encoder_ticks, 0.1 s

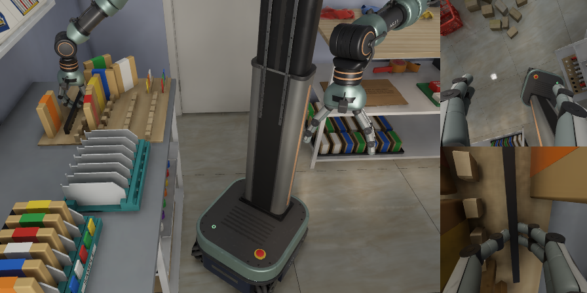R joints 4 38 36 47 -45 12, 318 -629 38, 9 -11 -99, 65 -75 14, 8, tips 0 -13 145, 12 12 146, -12 12 146. L joints -49 17 136 0 -79 116, 204 307 222, 16 16 -97, 21 -97 -12, 126, tips 0 75 145, 12 -74 147, -12 -74 147. Torso joints 935. Base. Camera 881 442 741, -62 -44 -65, -58 82 0
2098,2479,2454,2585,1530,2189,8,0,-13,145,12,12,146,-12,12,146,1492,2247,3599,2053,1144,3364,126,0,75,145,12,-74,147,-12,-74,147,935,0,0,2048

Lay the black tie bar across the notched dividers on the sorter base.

2077,2488,2493,2586,1517,2212,0,0,12,131,12,-7,137,-12,-6,138,1492,2247,3599,2053,1145,3364,126,0,75,145,12,-74,147,-12,-74,147,935,0,0,2048
